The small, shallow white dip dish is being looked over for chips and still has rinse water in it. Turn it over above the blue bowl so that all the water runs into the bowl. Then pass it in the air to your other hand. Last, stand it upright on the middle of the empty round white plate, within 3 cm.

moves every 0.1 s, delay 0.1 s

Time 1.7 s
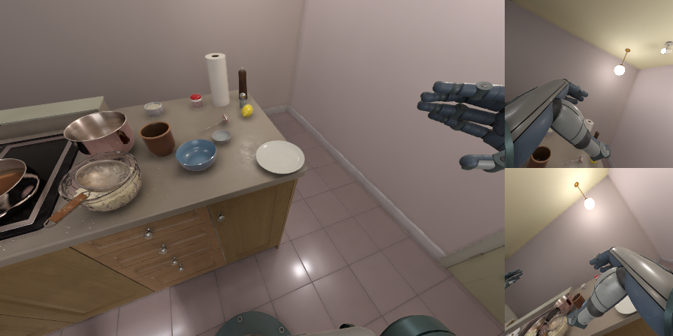C547 R563530299402513516512474596093t515490622i521603619m504605623r487605619l472601598e615608225 L452494318561523575562544435093t515510622i521397619m504395623r487394619l472398598e381553233

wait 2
Ri501500500r500493502l500498501
Ri502500500m501500500r500464501l501481507
Rm502500500r501442485l504457503
Rm502500500r503439464l509440482
Ri501500500r504461462l509451468
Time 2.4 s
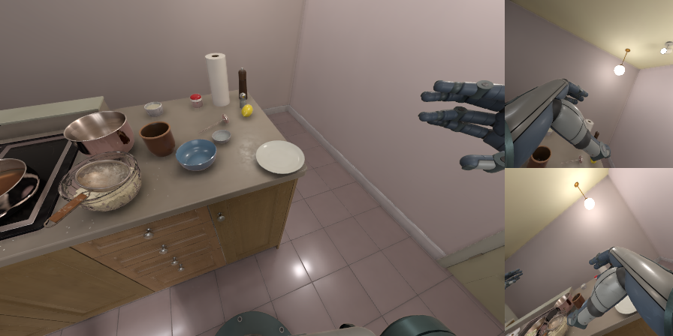C547 R563530299402513516512474596093t515490622i523603619m505605623r487558615l474571605e615608225 L452494318561523575562544435093t515510622i521397619m504395623r487394619l472398598e381553233

Rr503484472l507474470
Rr501497489l503492483
Rt500501500i500499500m500499500r500499495
R497502504500499499500t500512500i500490503m500488500r500499497
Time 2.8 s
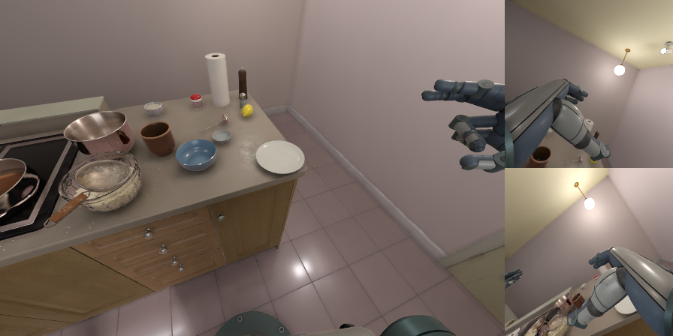C547 R563530299402513516512474596093t515490622i524603619m506605623r491532581l481533572e615608225 L452494318561523575562544435093t515510622i521397619m504395623r487394619l472398598e381553233

R493506509501499496500i500490503
R488511517501498493500t500511500m500489500
R482516525501497490500t500512500i500490502m500489500
R477519531502497488500t500511500i500488501m500488500
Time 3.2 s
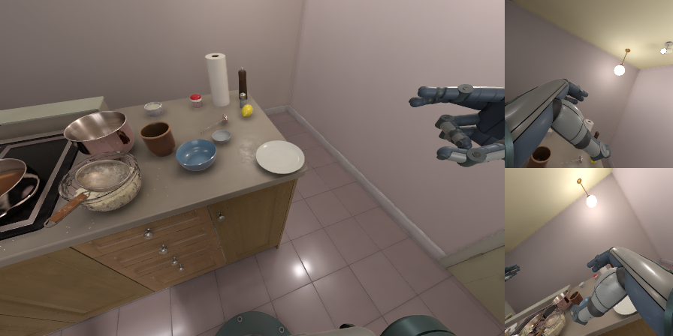C547 R559534304403520513507472596075t515503622i524593622m506592623r491532579l482532571e618605228 L452494318561523575562544435093t515510622i521397619m504395623r487394619l472398598e381553233

R474522535503497487500t500509500i500488501m500488500
R473524538503497485500t500506500i500490500m500488500
R472525538503497485500t500505500i500491500m500488500
R472525538503497485500t500505500i500492500m500489500
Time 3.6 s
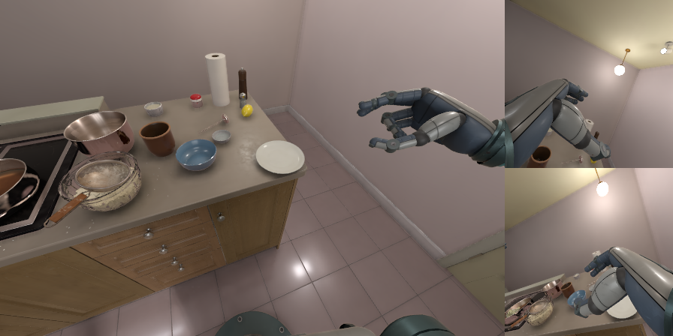C547 R548545320409540509496468595049t515514622i524579623m506577623r491532579l482532571e623593237 L452494318561523575562544435093t515510622i521397619m504395623r487394619l472398598e381553233

R472525538503497485500t500506500i500492500m500494500
R472524538504497486500t500508500i500493500m500497500
R471525539504497487500t500508500
R472525539505496487500t500499499m500498499r500500499l501500500
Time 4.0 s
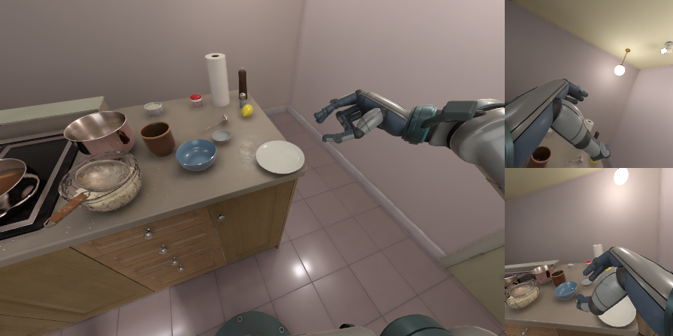C547 R535556336419558507483465592032t515521622i524569623m506569623r491532579l482532571e624578251 L452494318561523575562544435093t515510622i521397619m504395623r487394619l472398598e381553233

R472525538505496488500t500507498i499495499m500495498r500499497l501500498
R471525539505496488500t500504500i500500499m501500500r500500499l500501500
R471525539506496489500i500501500m500501501
R472524538506496490500
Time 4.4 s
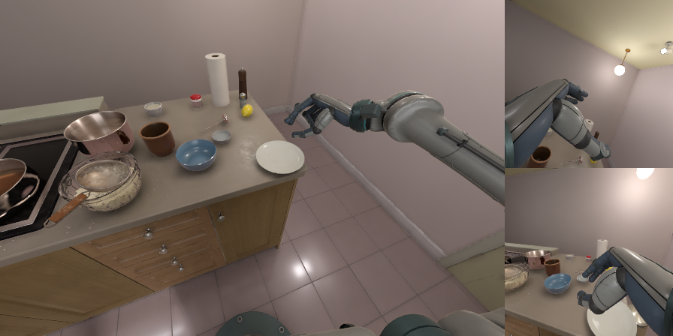C547 R523568353431572506469463588024t515527622i523566623m506566622r491531578l482532570e619564268 L452494318561523575562544435093t515510622i521397619m504395623r487394619l472398598e381553233

R471524538506496491500m500501500
R471523538507497491500
R471523538507497491500l501500500
R471523538507497492500
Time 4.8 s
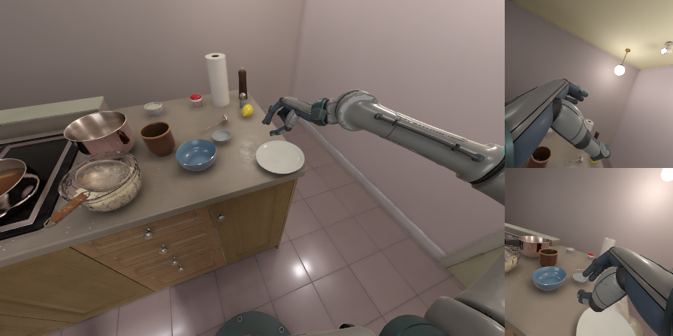C547 R512577368440579508460461583026t515527622i524568623m506568623r491532578l481533570e610558281 L452494318561523575562544435093t515510622i521397619m504395623r487394619l472398598e381553233

R470523538508497492500e467501535
R470523538509498492500
R470523538509498493500
R470523538509499493500
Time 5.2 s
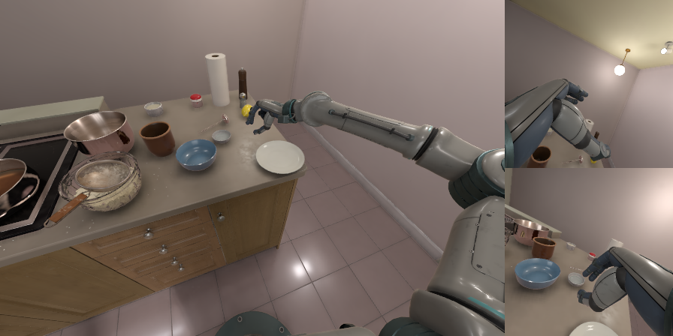C547 R499588384450585515450458576026t515527622i524568623m506568623r491532578l482533570e596557296 L452494318561523575562544435093t515510622i521397619m504395623r487394619l472398598e381553233

R471524537509499493500
R472527534509499493500
R474532531509499493500
R479535525509499494500
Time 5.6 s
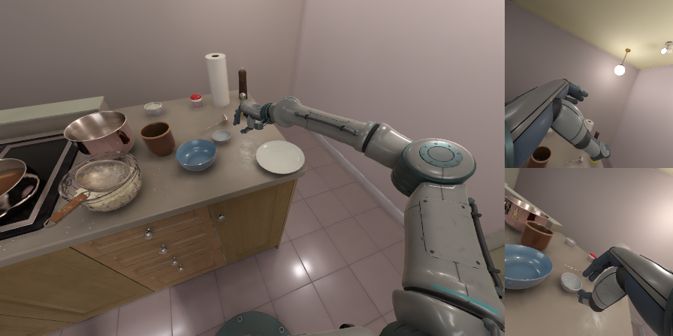C547 R485601402460588525442454568026t515527622i524568623m506568623r491532578l482533570e574565310 L452494318561523575562544435093t515510622i521397619m504395623r487394619l472398598e381553233

R485535517508499496500
R491529510507499498500
R495521505505499499500
R498511503
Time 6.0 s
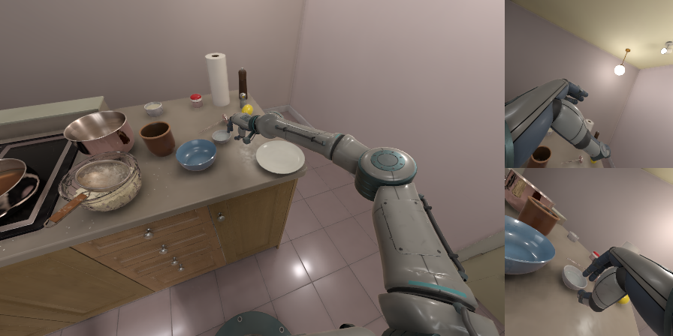C547 R479615408464587534438451561026t515527622i524568623m506568623r491532578l482533570e566573312 L452494318561523575562544435093t515510622i521397619m504395623r487394619l472398598e381553233

R499504502
hold
hold
R499500500
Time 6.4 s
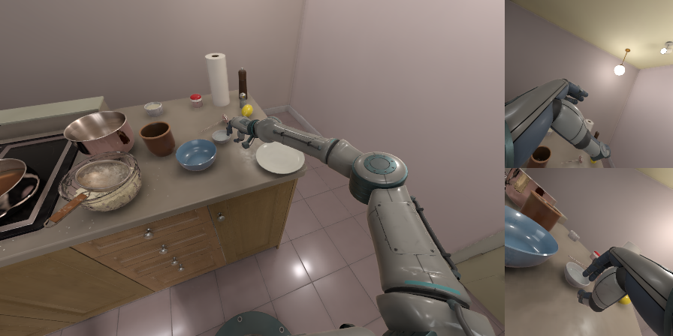C547 R479617409464587535438450561026t515527622i524568623m506568623r491532578l482533570e566574312 L452494318561523575562544435093t515510622i521397619m504395623r487394619l472398598e381553233

R495501501
R490504502
R489509504
R489514506
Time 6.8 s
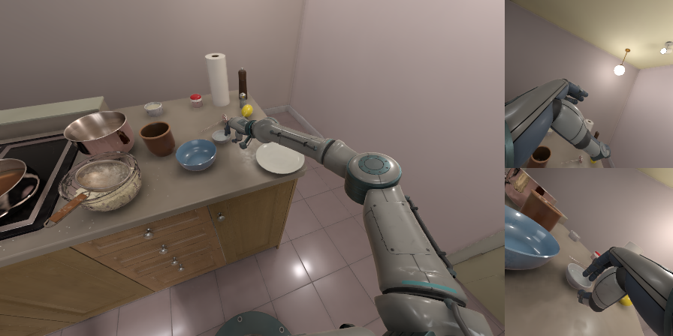C547 R475619410464587535438450561026t515527622i524568623m506568623r491532578l482533570e562576313 L452494318561523575562544435093t515510622i521397619m504395623r487394619l472398598e381553233

R491516507
R493516506t500504500i500496500m500496500
R495513505t500505499m500498500r500499499
R496510504t500503500m500496500
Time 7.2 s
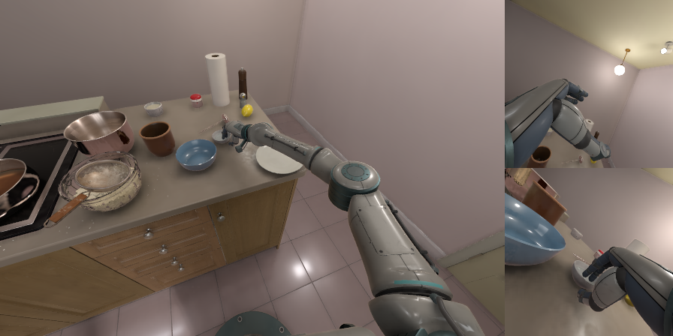C547 R472626412464587534438450561020t515530622i524565623m506566623r491532578l482533570e555583313 L452494318561523575562544435093t515510622i521397619m504395623r487394619l472398598e381553233

R498505502t500504499i500496500m500499500
Rt500499500i500499500m500501500
Rt500499500m500499500
Rt500503501i500494499m500495500
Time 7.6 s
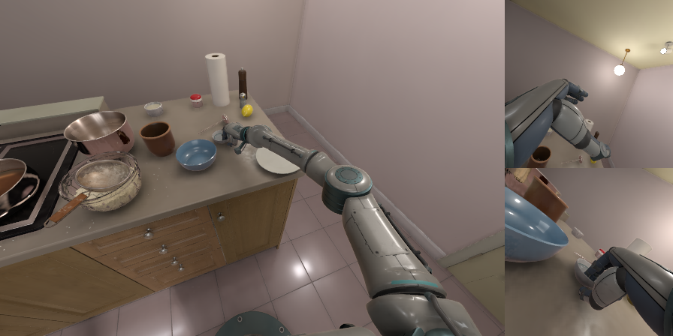C547 R471627413464587535439450561016t515533621i524563623m506565623r491531578l482532570e554585313 L452494318561523575562544435093t515510622i521397619m504395623r487394619l472398598e381553233

Rt500503501i500494499m500495500
Rt500503500m500495500
Rt500504500i500502500m500495500
Rt500500499m500495500
